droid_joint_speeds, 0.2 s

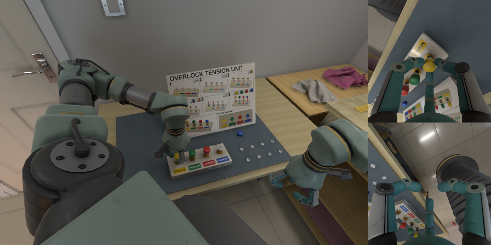R joints 89 12 -103 96 -120 92 50, 464 1 138, 0 0 -100, -99 -12 0, 36, tips 0 -26 132, 23 13 133, -23 13 133. L joints 62 76 -86 134 -139 94 164, 306 344 96, -1 0 -100, -67 75 0, 26, tips 0 20 147, 18 -10 147, -18 -11 147. Torso joints 389. Base. Head 47 46. Camera 80 61 664, 47 50 -73, 73 -68 0

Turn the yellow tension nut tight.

[0.00, 0.00, 0.00, 0.00, 0.00, 0.00, 0.00, 0.74, 0.000, 0.000, 0.000, 0.000, 0.000, 0.000, 0.000, 0.000, 0.000, 0.00, -0.01, -0.03, 0.03, -0.07, 0.03, 0.13, 0.93, 0.000, -0.002, -0.008, -0.019, 0.009, -0.011, 0.019, 0.013, -0.011, 0.000, 0.000, 0.000, 0.00, 0.00, 0.00]
